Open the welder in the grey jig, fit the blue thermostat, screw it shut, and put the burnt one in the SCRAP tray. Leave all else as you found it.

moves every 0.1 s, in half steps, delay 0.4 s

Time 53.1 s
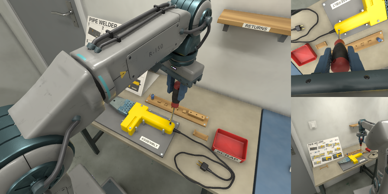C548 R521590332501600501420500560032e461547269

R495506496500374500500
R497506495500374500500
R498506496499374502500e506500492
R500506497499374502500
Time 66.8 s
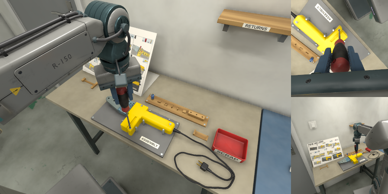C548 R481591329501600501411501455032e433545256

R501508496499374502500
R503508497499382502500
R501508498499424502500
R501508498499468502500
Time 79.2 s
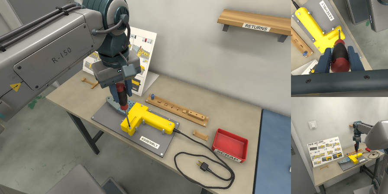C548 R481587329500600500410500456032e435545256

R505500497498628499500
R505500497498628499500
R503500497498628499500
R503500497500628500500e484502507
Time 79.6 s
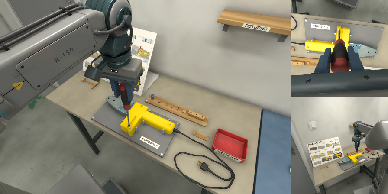C548 R482588329500600500409499542032e434545257

R501500496500628500500
R501500496500628500500
R501502496498626499500
R499502494498626499500
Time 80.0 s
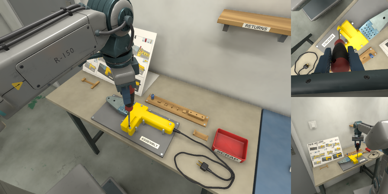C548 R483588328500600500488500599032e432545258

R498500496498628499500
R498500496501620498500
R498500499500578500500
R498500499500532500500
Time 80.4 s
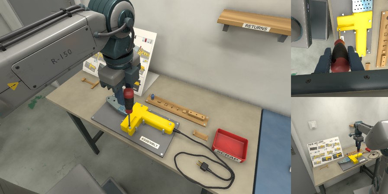C548 R483588327500600500570500571032e429545259

hold
hold
R500510500500486500500
R502520501500468500500
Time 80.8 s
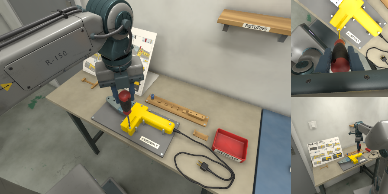C548 R482588327500600500598500522032e427546260

R502516501500432500500
R503506503500398500500
R503504503500378500500
R502504504500374500500
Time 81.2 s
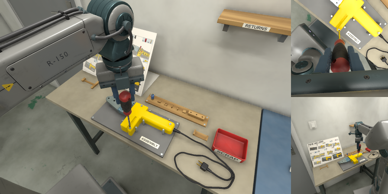C548 R482590327500600500595500531032e427546260

R502504504500374500500
R501504506499374502500
R499504504499376502500
R497504503500376500500
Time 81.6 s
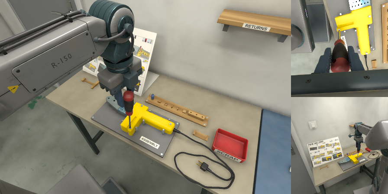C548 R483590328500600501546499589032e430545258

R496504502500374500500
R497504503499374502500e504498501
R496504502499374502500
R494504501499374502500
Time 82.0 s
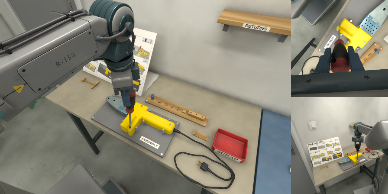C548 R483590329500600501472500596032e433545257

R494504501500374500500
R496504499499374502500
R496504499499374502500
R495504496500374500500
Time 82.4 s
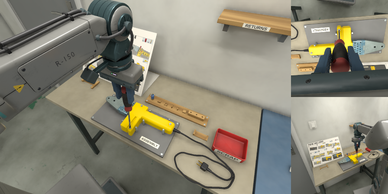C548 R482590329500600501408500539032e433544257

R495504496500374500500
R498504496500376500500
R499504494499376502500
R499504494500374500500
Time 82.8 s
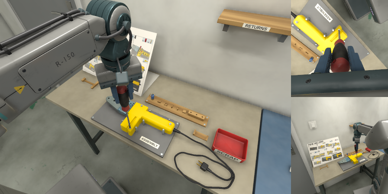C548 R481590329500600500411500454032e435544256

R501504496500374500500
R501502496500382500500
R501490498499422502500
R500476500500476500500
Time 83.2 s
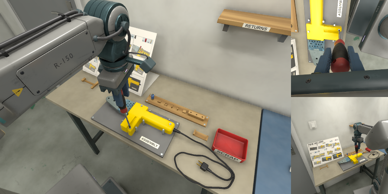C548 R480590328500600500489500401032e435544253

R500478503500544500500
R500490503500596500500
R499500504500622500500
R499500504500626500500
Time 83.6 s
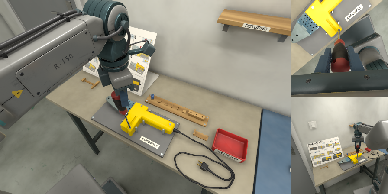C548 R480589327500600500543500410032e436544253

R502500504500626500500
R505500504498628499500e493502512
R505500504498628499500
R503500503500628500500
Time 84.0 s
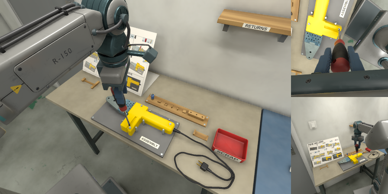C548 R480587328500600500468500405032e436544254

R504500501500628500500
R504502501500628500500
R504500501500626500500
R506500499500628500500
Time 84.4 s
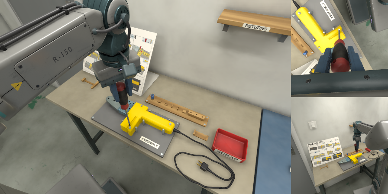C548 R481587329500600500410500456032e435545256

R505500497500628500500
R505502497498628499500
R504500495498628499500
R504500495500628500500
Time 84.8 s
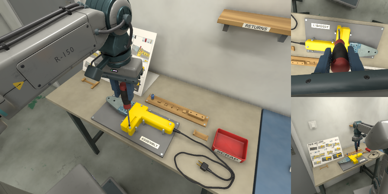C548 R482587329500600500409500542032e435545257

R502500494500626500500
R499500494500626500500e482502509
R498500496500628500500
R498500496498628499500
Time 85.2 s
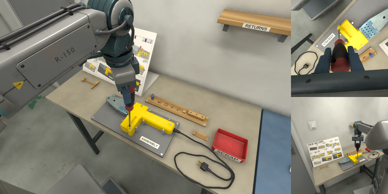C548 R483588328500600500488500599032e433545258

R498500496498628499500
R498500496500620500500
R497500497500578500500
R498500499500532500500
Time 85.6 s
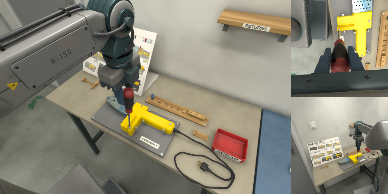C548 R483588327500600500562500579032e431545259

R500500500
hold
R501502498500498500500
R500512500500486500500
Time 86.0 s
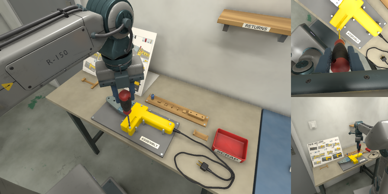C548 R482588327500600500597500522032e428545260

R500520500500468500500
R502516501500432500500
R503506503500398500500
R502504504500380500500
R502504504500376500500
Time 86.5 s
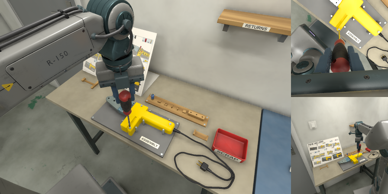C548 R482589327500600500596500528032e428545260

R502504504499374502500
R501504506499374502500
R499504504499374502500
R497504503500374500500
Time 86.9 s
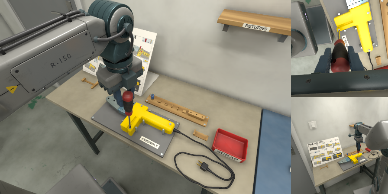C548 R483590327500600500564500577032e430545258

R497504503499374502500
R496504502499376502500
R496504502499376502500
R494504501499374502500
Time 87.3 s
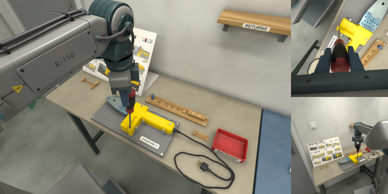C548 R483590328500600501482499598032e433545257

R494504501499374502500
R494504498499374502500
R494504498499374502500
R495504496499374502500e498500499
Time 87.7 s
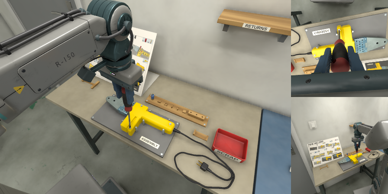C548 R482590329500600501408500540032e434545256

R495504496499374502500
R497504495499376502500
R498504496499374502500
R499504494499374502500
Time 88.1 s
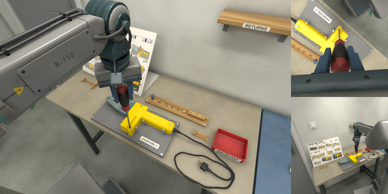C548 R481590329500600501407501464032e435545255

R499504494499374502500
R501504496499384502500
R500504497499424502500
R500504500499468502500
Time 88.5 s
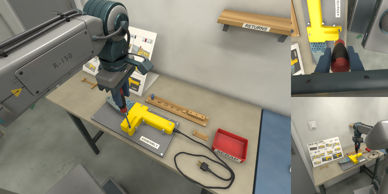C548 R480590328500600500478500402032e435545253

hold
hold
R500490500
R498478499502508501500
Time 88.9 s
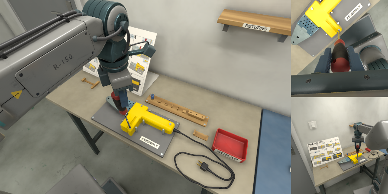C548 R480590327500600500541500409032e436545253

R500478500500550500500
R499490502500596500500
R501500506500622500500
R500500503500626500500
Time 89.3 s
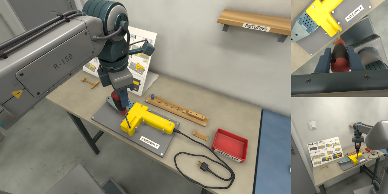C548 R480589327500600500544500410032e436545253

R502500504498628499500
R502500504498628499500
R505500504500628500500
R504500501500626500500
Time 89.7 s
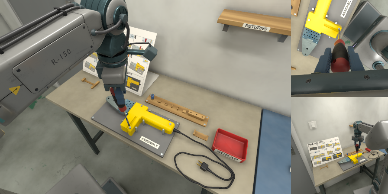C548 R480587328500600500479500402032e436545254

R504502501500626500500
R504500501500628500500
R506500499500628500500e489500509
R506500499500628500500
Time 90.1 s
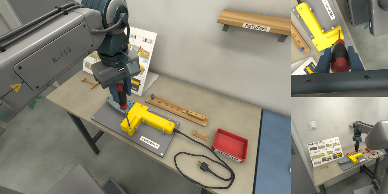C548 R481587328500600500410500456032e436545255

R504500498498628499500
R504500498498628499500
R505500497500628500500
R504502495500628500500
